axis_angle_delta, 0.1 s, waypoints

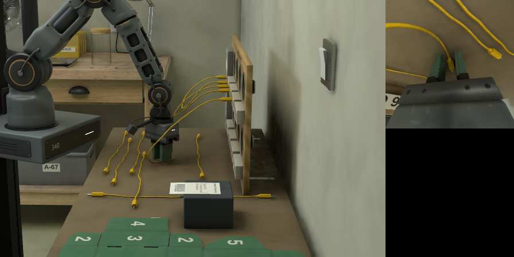R 434 125 23, 0 0 -100, -93 36 0, 23. Base. Camera 1282 -1488 568, -41 88 -25, 91 42 1

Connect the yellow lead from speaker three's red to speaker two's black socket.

position: 0.0 0.0 -1.2; rotation: 0.28 -0.94 0.19 0.1
